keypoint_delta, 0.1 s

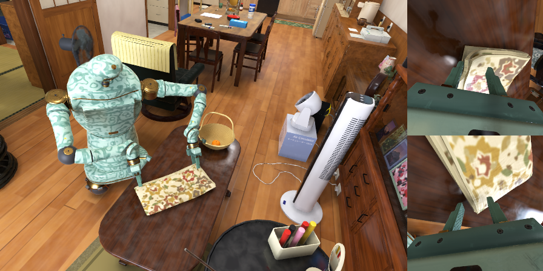R -266 1088 917, 24 92 -32, 25 -38 -89, 50. L 47 1088 1076, 20 91 -37, 41 -42 -81, 48. Camera 1598, 5 62 78, 100 -9 0

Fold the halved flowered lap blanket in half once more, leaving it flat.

R500497500 L500497500
